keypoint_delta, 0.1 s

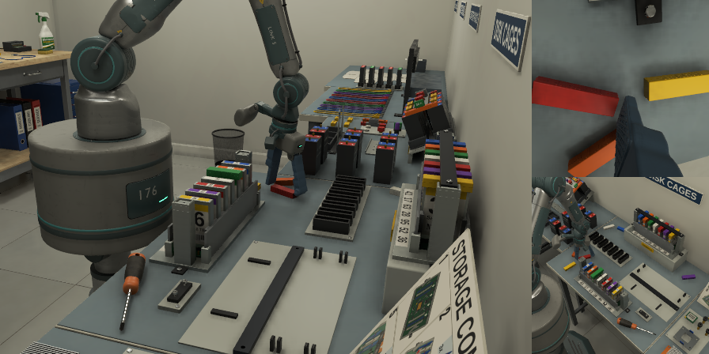R 28 464 1260, -15 98 13, -73 -20 66, 83. Base. Camera 1343, 1 34 94, 100 -2 0

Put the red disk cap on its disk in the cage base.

R499508500473493527531509475
